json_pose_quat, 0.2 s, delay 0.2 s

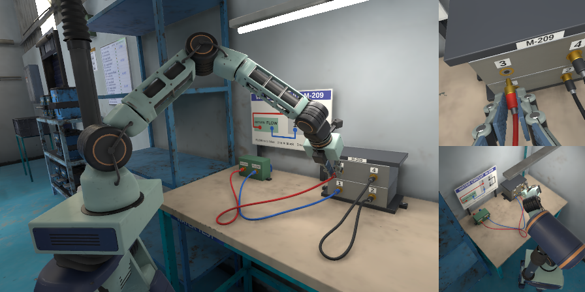R 662 288 128, 40 53 -74, 80 -61 0, 15. Camera 382 -559 426, -12 97 -22, 99 11 -6
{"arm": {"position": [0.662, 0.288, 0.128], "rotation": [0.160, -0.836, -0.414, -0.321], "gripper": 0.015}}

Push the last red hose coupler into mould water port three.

{"arm": {"position": [0.671, 0.299, 0.128], "rotation": [0.161, -0.836, -0.410, -0.327], "gripper": 0.000}}
